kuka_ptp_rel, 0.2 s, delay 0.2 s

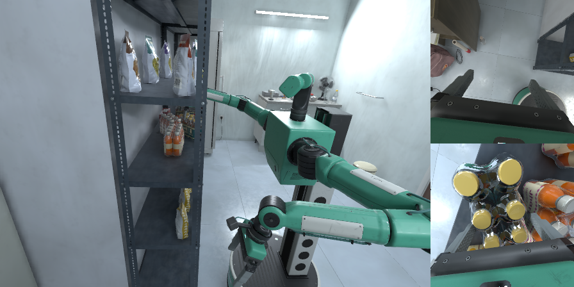R joints 103 75 -90 81 91 -92 -123, 590 -612 1059, 18 2 -98, 77 62 15, 110. L joints 76 109 -82 129 -98 62 -158, 397 531 949, 39 0 -92, -1 -100 -1, 110. Torso joints 596. Base. Camera 515 981 1518, -7 -92 -38, -100 5 6

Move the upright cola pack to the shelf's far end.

R: PTP_REL {A1 -1.38, A2 -0.50, A3 -0.44, A4 -0.50, A5 0.01, A6 -0.26, A7 -0.24}
L: PTP_REL {A1 0.01, A2 0.06, A3 -0.01, A4 0.03, A5 0.01, A6 -0.03, A7 -0.02}
